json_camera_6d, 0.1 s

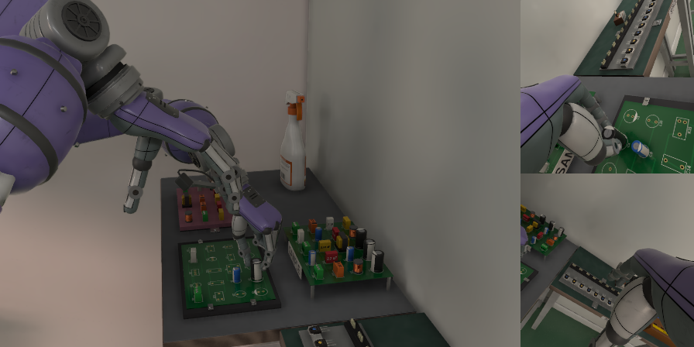R -94 32 632, 1 93 37, 99 -6 14, 96, tips 15 -12 123, 21 106 124, 4 106 125, -13 107 122. L -7 160 957, 1 93 36, -85 -18 50, 6, tips 18 -32 123, 15 -62 125, 7 -45 63, -10 -43 55. Base. Camera 546, -1 -93 -37
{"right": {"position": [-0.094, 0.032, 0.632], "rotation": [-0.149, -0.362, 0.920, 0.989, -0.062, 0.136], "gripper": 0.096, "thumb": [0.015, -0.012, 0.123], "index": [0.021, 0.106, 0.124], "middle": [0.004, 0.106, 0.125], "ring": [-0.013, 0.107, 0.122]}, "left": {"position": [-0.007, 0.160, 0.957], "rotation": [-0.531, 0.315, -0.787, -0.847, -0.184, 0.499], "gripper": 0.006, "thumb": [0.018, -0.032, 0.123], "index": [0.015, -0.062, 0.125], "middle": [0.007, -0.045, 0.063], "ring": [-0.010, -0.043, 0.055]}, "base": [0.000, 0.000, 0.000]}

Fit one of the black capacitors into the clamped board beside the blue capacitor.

{"right": {"position": [-0.094, 0.032, 0.632], "rotation": [-0.149, -0.362, 0.920, 0.989, -0.062, 0.136], "gripper": 0.096, "thumb": [0.015, -0.012, 0.123], "index": [0.021, 0.106, 0.124], "middle": [0.004, 0.106, 0.125], "ring": [-0.013, 0.107, 0.122]}, "left": {"position": [-0.008, 0.171, 0.964], "rotation": [-0.530, 0.315, -0.788, -0.848, -0.195, 0.493], "gripper": 0.000, "thumb": [0.022, -0.069, 0.104], "index": [0.023, -0.025, 0.105], "middle": [0.007, -0.045, 0.063], "ring": [-0.010, -0.043, 0.056]}, "base": [0.000, 0.000, 0.000]}
